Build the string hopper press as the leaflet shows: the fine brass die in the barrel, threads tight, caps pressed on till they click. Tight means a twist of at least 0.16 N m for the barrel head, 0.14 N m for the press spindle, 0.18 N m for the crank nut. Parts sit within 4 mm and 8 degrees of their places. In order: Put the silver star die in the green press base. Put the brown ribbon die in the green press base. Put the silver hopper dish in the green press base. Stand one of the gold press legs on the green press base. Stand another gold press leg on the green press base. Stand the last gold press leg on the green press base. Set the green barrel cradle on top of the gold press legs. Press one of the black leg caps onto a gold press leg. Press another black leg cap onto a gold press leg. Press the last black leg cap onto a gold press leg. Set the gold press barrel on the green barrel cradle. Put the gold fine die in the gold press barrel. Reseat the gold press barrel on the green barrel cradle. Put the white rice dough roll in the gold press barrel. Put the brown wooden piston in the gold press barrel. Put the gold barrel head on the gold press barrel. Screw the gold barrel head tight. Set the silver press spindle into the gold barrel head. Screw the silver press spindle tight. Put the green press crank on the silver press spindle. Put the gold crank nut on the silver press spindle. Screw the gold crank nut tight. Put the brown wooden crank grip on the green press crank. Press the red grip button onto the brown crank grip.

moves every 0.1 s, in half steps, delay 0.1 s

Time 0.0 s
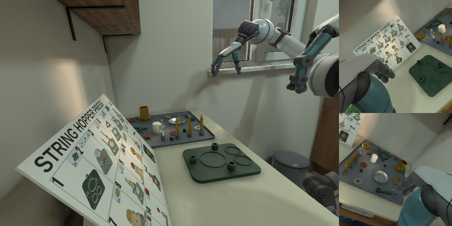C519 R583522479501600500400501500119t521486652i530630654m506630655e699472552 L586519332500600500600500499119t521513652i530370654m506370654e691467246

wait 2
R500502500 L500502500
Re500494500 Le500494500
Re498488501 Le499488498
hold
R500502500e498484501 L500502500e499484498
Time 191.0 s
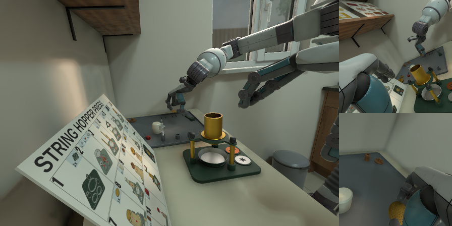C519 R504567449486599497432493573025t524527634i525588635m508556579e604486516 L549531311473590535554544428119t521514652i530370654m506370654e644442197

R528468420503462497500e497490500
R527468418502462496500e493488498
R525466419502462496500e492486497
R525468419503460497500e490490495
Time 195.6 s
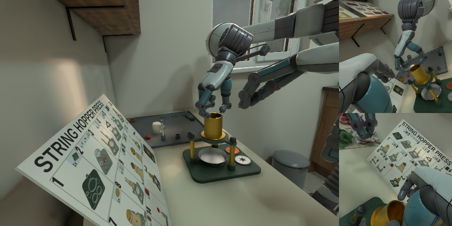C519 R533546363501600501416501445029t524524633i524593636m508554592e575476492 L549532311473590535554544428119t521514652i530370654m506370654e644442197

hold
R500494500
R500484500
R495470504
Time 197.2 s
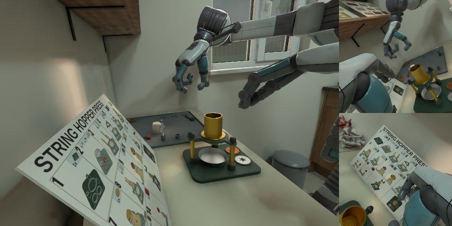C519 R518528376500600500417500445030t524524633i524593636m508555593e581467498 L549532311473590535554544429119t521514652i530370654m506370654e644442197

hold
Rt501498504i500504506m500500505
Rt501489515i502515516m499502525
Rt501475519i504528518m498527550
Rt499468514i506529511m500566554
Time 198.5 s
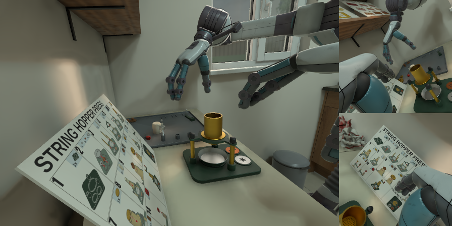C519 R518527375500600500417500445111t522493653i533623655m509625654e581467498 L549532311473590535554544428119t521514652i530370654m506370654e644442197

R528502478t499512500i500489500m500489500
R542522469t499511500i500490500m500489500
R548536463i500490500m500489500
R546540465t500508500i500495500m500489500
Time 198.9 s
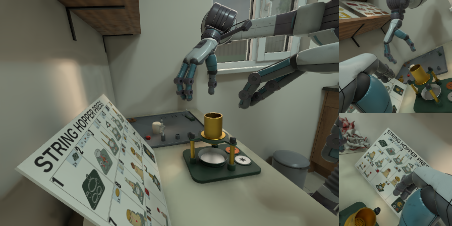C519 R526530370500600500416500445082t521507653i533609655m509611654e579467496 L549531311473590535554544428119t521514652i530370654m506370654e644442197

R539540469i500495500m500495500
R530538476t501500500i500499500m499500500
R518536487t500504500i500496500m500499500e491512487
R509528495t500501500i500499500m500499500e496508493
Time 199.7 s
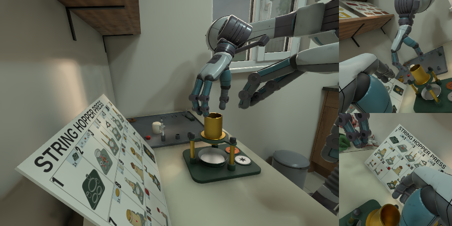C519 R533540364500600500417500445063t522518653i533601655m509602654e576472493 L549532311473590535554544428119t521514652i530370654m506370654e644442197

R500504500
R500516500
R500530500t500499500
R500538500
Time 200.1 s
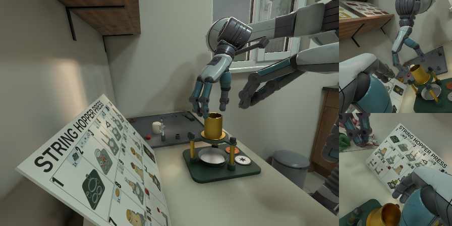C519 R533543364500600500417500445070t521513653i533603655m509603654e576474493 L549532311473590535554544428119t521514652i530370654m506370654e644442197

R500538500
R500530500
R500520500501498502500
hold
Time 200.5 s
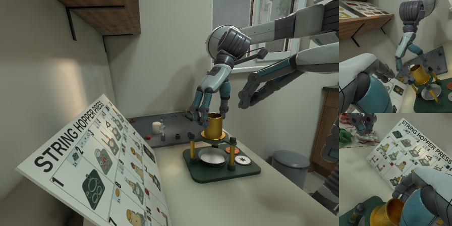C519 R533549364500600500417500444070t521513653i533603655m509603654e576478492 L549532311473590535554544428119t521514652i530370654m506370654e644442197

hold
hold
Rt500503500i500497500m500497500
Rt500505500i500495500m500495500
hold
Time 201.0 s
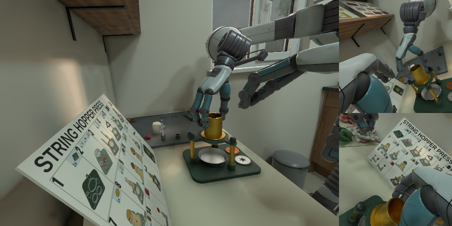C519 R533549364500600501417500444066t521515653i533601655m509601654e576478492 L549532311473590535554544428119t521514652i530370654m506370654e644442197

Rt500504500i500495500m500495500
Rt500504500i500495500m500495500
Rt500504500i500495500m500495500
Rt500504500i500495500m500495500
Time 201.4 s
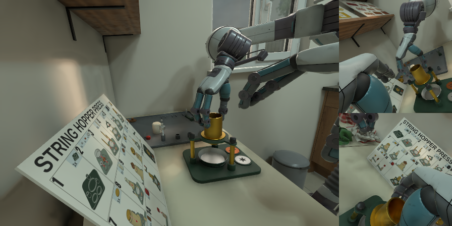C519 R533549364500600501417500444055t521520653i533595655m509595654e576478492 L549532311473590535554544428119t521514652i530370654m506370654e644442197

Rt500504500i500495500m500495500
Rt500503500i500499500m500499500
Rt501515498i500494499m500494498
Rt502526495i499489498m500489497
Rt502531493i499486497m499486496
Rt502529493
Rt502531493i498483497m499484496
hold
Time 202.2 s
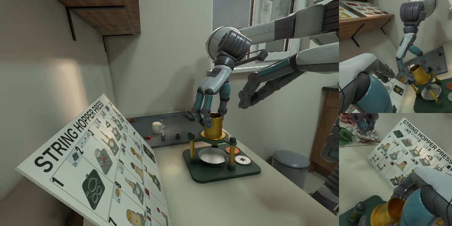C519 R533549364500600501417500444049t522522653i534592655m508591654e576478492 L549532311473590535554544428119t521514652i530370654m506370654e644442197

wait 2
R500488500
R500474500e498478501
R501454502
R505442506
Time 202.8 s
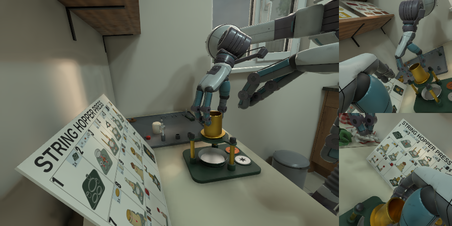C519 R533545365500600501417500444049t521522653i534592655m508591655e576475493 L549532311473590535554544428119t521514652i530370654m506370654e644442197

R512442529
R523458554
R528478568e557486559
R527496567e556492552
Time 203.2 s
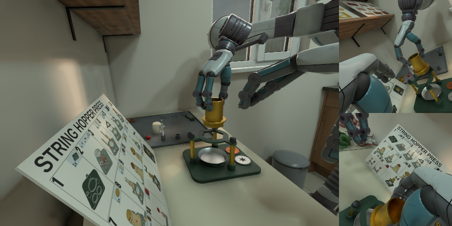C519 R536537374499600501417500444049t521522653i534592655m508591655e584471501 L549532310473590536554545429119t521514652i530370654m506370654e644442197

R519514549
R512526529
R505528512
R500520503502500499500
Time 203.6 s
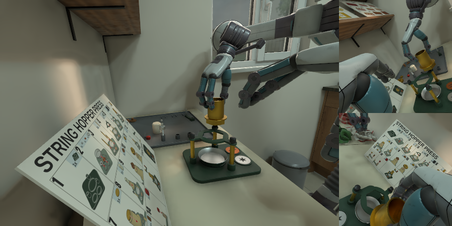C519 R539542381500600501417500444049t521522653i534592655m508591655e591473508 L549532311473590535554544429119t521514652i530370654m506370654e644442197

R499510498
R502500499
R503486500
R502474499
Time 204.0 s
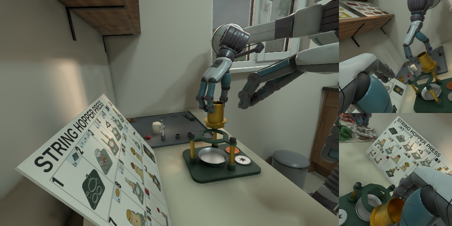C519 R539542381500600501417501444049t521522653i534592655m508591655e590474507 L549532311473590535554544428119t521514652i530370654m506370654e644442197

R495468486
R488466471
R479474449e455484457
R475488435e444490445
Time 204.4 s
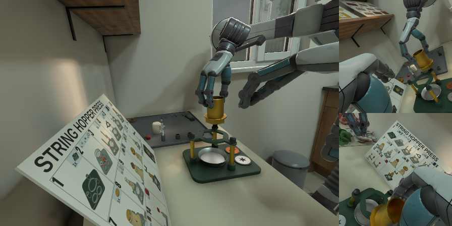C519 R537537376500600501417501444049t521522653i534592655m508591655e585471503 L549531311473590535554544428119t521514652i530370654m506370654e644442197

R476502436e446498444
R481510451e458506455
R488514471e475510471
R497516487e488512486
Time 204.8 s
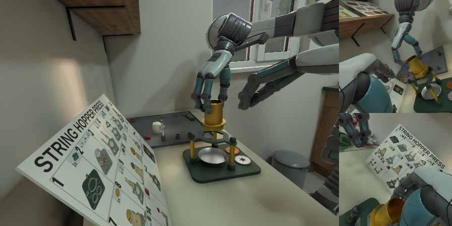C519 R533539365501600501417501444049t521522653i534592655m508591655e576472493 L549532310473590535554544429119t521514652i530370654m506370654e644442197

R500512497e497508497
Re500504500
hold
hold
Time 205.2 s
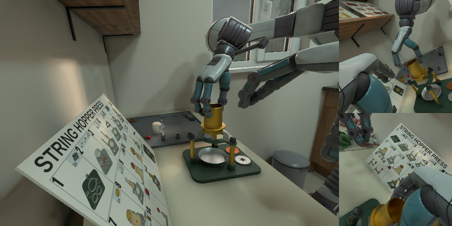C519 R533541365500600501417501444049t521522653i534592655m508591655e576473492 L549531311473590535554544428119t521514652i530370654m506370654e644442197

hold
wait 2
R503494500
hold
hold
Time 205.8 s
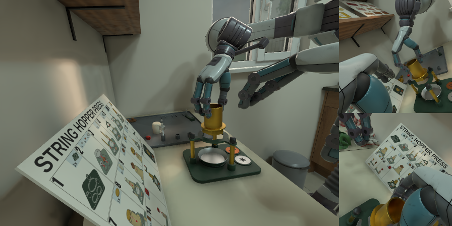C519 R533541364500600501417501444049t521522653i534592655m508591655e576473493 L549532311473590535554544428119t521514652i530370654m506370654e644442197

R500496500
hold
R500498500
R500500500500502500500
R500504500
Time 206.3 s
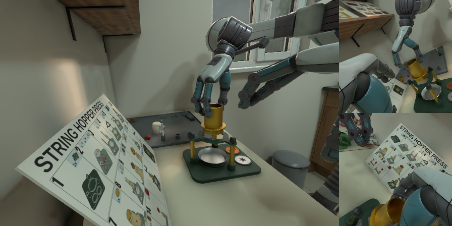C519 R533541364500600501417501444049t521522653i534592655m508591655e576473492 L549532311473590535554544428119t521514652i530370654m506370654e644442197

R500504500
R500504500500502503500
R500504500
R502504499
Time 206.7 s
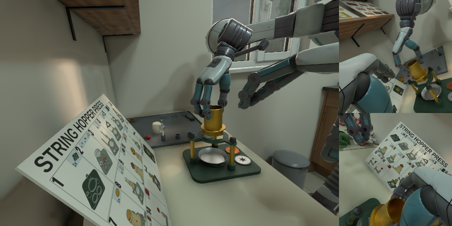C519 R532543364499600501416500446049t521522653i534592655m508591655e576475492 L549532311473590535554544428119t521514652i530370654m506370654e644442197

hold
R500500500
R500504500
R501508502
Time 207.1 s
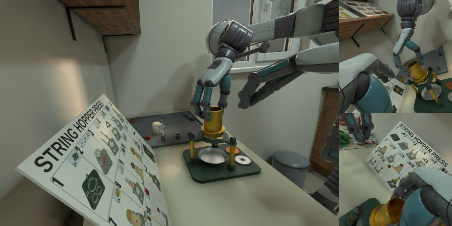C519 R532544364499600501416500446049t521522653i534592655m508591655e575476492 L549532311473590535554544428119t521514652i530370654m506370654e644442197

R500508500
R500506500
R502506499
R503508500e499498498
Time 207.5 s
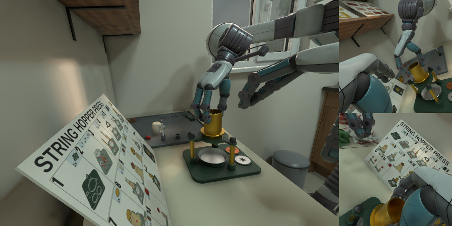C519 R532546364499600501416500446049t521522653i534592655m508591655e575477492 L549532311473590535554544428119t521514652i530370654m506370654e644442197

R501508502
R500508500
R500506500
R502504499
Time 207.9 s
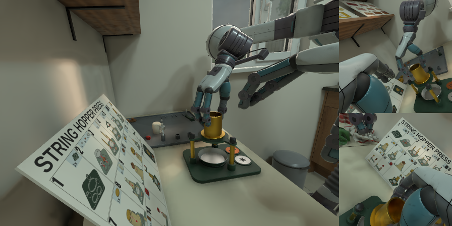C519 R532549364499600501416500446049t521522653i534592655m508591655e575478492 L549532311473590535554544429119t521514652i530370654m506370654e644442197

R500500500
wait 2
R500502500t502524495i498488497m501489496
Rt500508499i499496499m500496499
Rt500499500i500501500m499500500
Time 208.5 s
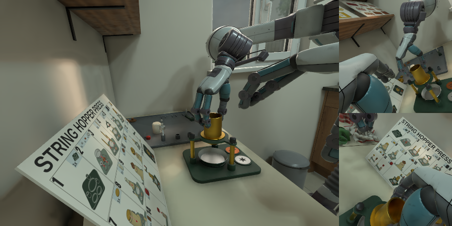C519 R532549364499600501416500446051t521521653i533593655m508592655e575478492 L549532311473590535554544428119t521514652i530370654m506370654e644442197

Rm499500500
Ri500501500m500501500
Rt501500500i500501500
Rt500498500i500503500m500503500
Rt500495500i500506500m501506500
Rt500496500i500505500m501506500
Rt500499500i500502500m501503500
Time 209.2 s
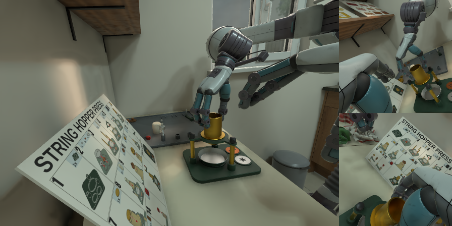C519 R532550364499600501416500446060t521517653i533598655m508597655e575478492 L549532311473590535554544428119t521514652i530370654m506370654e644442197

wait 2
Rt500501500
hold
R500496500
R500486500
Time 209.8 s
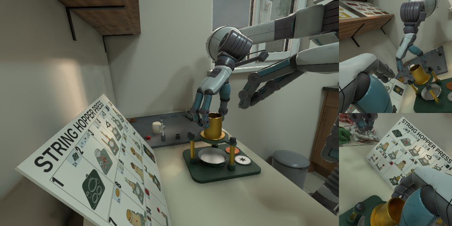C519 R532549364499600501416500446061t521517653i533598655m509599655e575478492 L549532311473590535554544428119t521514652i530370654m506370654e644442197

R502472499
R500454500
R495442504e503464503
R479438518e511458512
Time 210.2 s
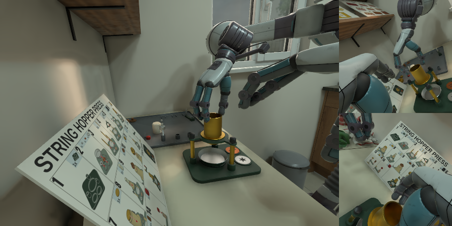C519 R532541365499600501416499446061t521518653i533598655m509599655e576473493 L549532311473590535554544428119t521514652i530370654m506370654e644442197

R461440531499500498500
R451452541
R449464542
R455478537
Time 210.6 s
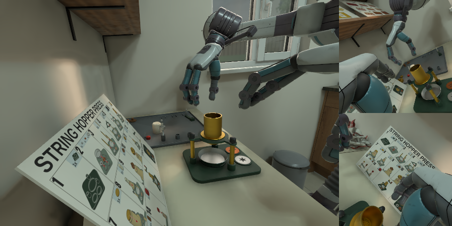C519 R523531372500600500416500446061t521518653i533598655m509599655e580468497 L549532311473590535554544429119t521514652i530370654m506370654e644442197

R463484527
R479490516500500500500
hold
hold
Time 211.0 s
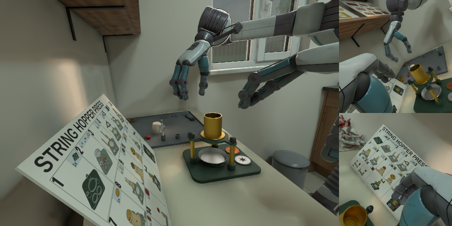C519 R518529376500600500416500446061t521518653i533598655m509599655e581467499 L549532311473590535554544429119t521514652i530370654m506370654e644442197

hold
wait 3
R499502498
hold
R500500500
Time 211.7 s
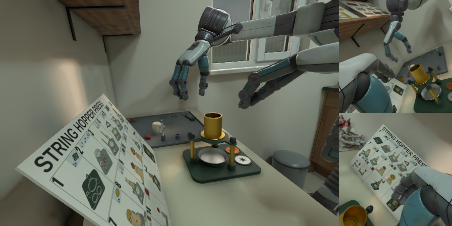C519 R518529376500600500416500446061t521518653i533598655m509599655e581467498 L549532311473590535554544428119t521514652i530370654m506370654e644442197

hold
R498500504t500502500i500498500m500498500
R489508515500502500500t500501500i500499500m500499500e507496508
R477516531t501508499i500496500m500496499
R464524547499504498500t500501500i500499500m500498500
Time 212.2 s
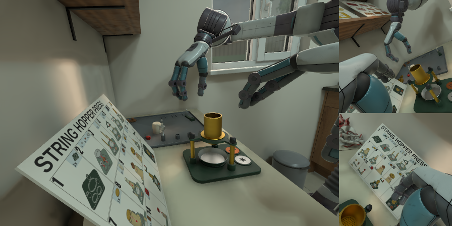C519 R516530379500600500416500446057t522520653i533597655m509597655e582467500 L549532310473590535554544429119t521514652i530370654m506370654e644442197

R456532562499506498500t500503500i500498500m500498500
R448538575500506500500t500512499i500493499m500493499
R442542583500506500500t499500500i500498500m500499500e527514524
R438544587500506500500t500498500e525512523
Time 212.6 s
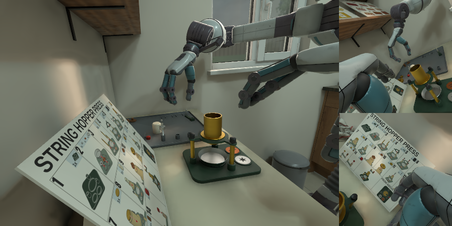C519 R506538393501600500414501450043t522528653i533591654m509592654e588471505 L549532311473590535554544429119t521514652i530370654m506370654e644442197

R438542587500506500500e521512518
R438544587500508500500e519516515
R436544588501508502500t500499500i500501500e515516511
R436546588501508502500e511516509
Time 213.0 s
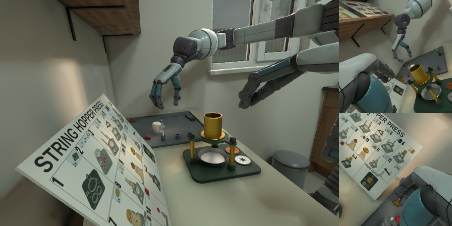C519 R492547411501600500411501454051t522522653i533594655m509594655e591474508 L549532311473590535554544429119t521514652i530370654m506370654e644442197

R439548585500506500500e507518505
R447552576500506500500e500520500
R453550565500506503500e499518498
R469562546501506502500e496524495
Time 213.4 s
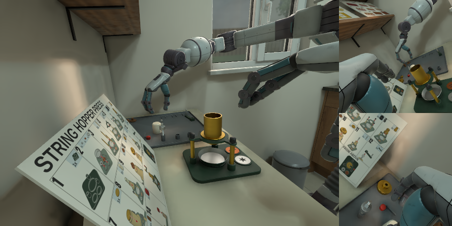C519 R481558427502600500409501458052t521522653i534594655m509594655e592477508 L549532311473590535554544428119t521514652i530370654m506370654e644442197

R478558530e495522494
R488550513501504502500
R495544507
R497522503
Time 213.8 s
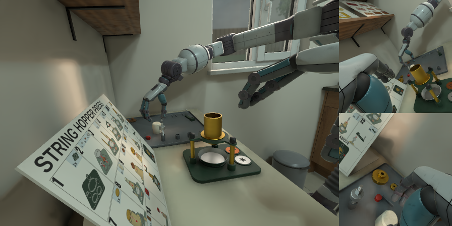C519 R478568432501600500408501460052t521522653i534594655m509594655e590482507 L549532311473590535554544429119t521514652i530370654m506370654e644442197

R500508500
hold
hold
R503508503
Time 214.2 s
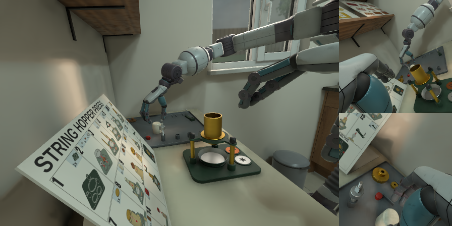C519 R478569432501600500408501460052t521522653i534594655m509594655e590482507 L549531311473590535554544428119t521514652i530370654m506370654e644442197

R502516506
R502524506
R500526503498500501500
R500524500
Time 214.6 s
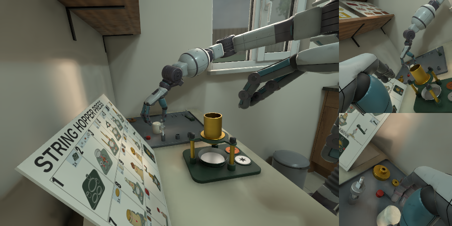C519 R478574433501600500408501460052t521522653i534594655m509594655e591484507 L549531311473590535554544428119t521514652i530370654m506370654e644442197

R500518500
R500508500
R500504500
hold
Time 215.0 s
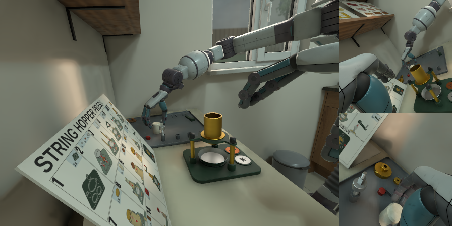C519 R478576433500600500408500460052t521522653i534594655m509594655e591485506 L549531311473590535554544428119t521514652i530370654m506370654e644442197

hold
Rt500503500i500496500m500496500
Rt500505500i500495500m500495500
Ri500495500m500495500
Rt500504500i500495500m500495500
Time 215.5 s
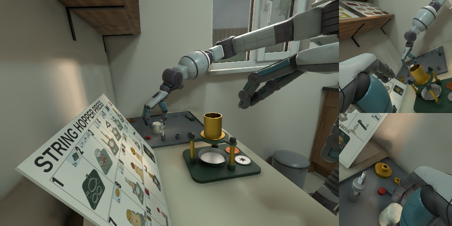C519 R478576433500600500408500460044t522526653i533590655m509590655e590485506 L549532311473590535554544428119t521514652i530370654m506370654e644442197

Rt500503500i500495500m500495500
Rt500503500i500495500m500499500
Rt500499500i500494500m500501500
Rt500503499i500499499m500498499
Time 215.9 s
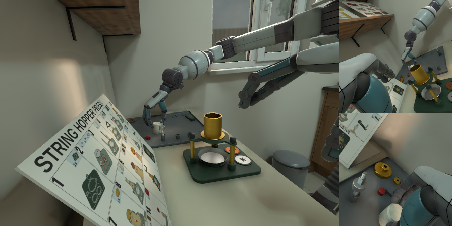C519 R478576433500600500408500460039t522527653i534585655m509588655e590485506 L549532311473590535554544428119t521514652i530370654m506370654e644442197

Rt500505499i500499499m500496499
Rt500504499i500500499m500497499
hold
Rt500504500i500498500
Rm500498500
hold
Rt500504500i499497500m500497500
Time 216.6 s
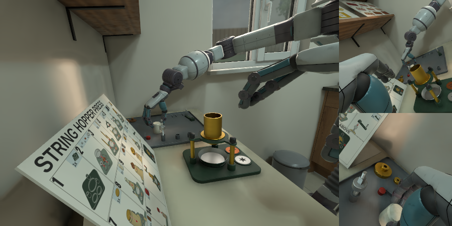C519 R478576433501600500408500460037t521528653i534585655m509587655e590485506 L549531311473590535554544428119t521514652i530370654m506370654e644442197

Rt501505499
hold
R500492500i500497499m500496499
R500480500
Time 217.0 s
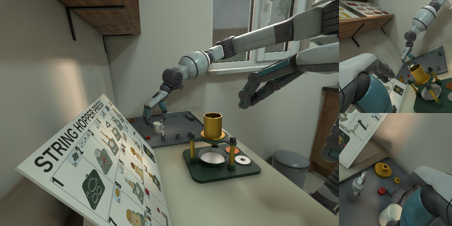C519 R478576433501600500408500460036t522529653i533585655m509586655e591485506 L549532311473590535554544428119t521514652i530370654m506370654e644442197

R503462497e504478505
R508446491500498500500
R514428480501496502500t500505499
R523422472502496499500t500506499
